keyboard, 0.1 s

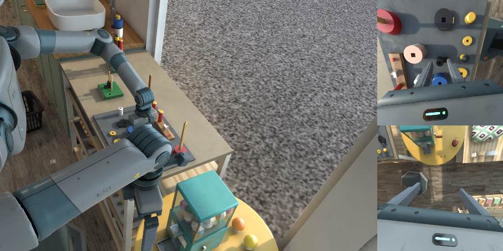R -7 686 395, 0 100 0, 33 0 -94, 128. L -58 1102 1076, 0 100 0, -76 0 -65, 47. Base. Camera 1168, 11 67 74, 99 -16 0

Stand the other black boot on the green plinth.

L> d1 f7 w1
